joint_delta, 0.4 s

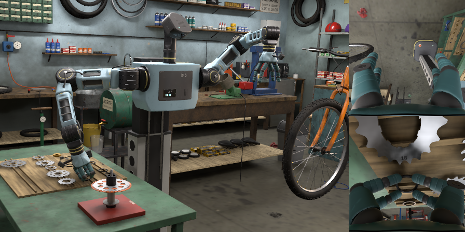R joints 89 126 -130 110 -84 57 -19, 156 -470 9, 0 32 -95, -100 7 2, 16, tips 19 -16 109, 19 16 109, -19 18 109, -19 -18 110. L joints 11 128 10 107 133 -98 109, 352 368 444, 0 0 -100, 0 -100 0, 112, tips 19 66 131, 19 -66 131, -19 -66 131, -19 66 131. Torso joints 720. Base. Camera 1721 -1132 595, -81 57 -17, 57 82 4

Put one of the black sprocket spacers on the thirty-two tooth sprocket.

R489511524515501515504485t500502499i500497498m500494497r500505497 B500500500
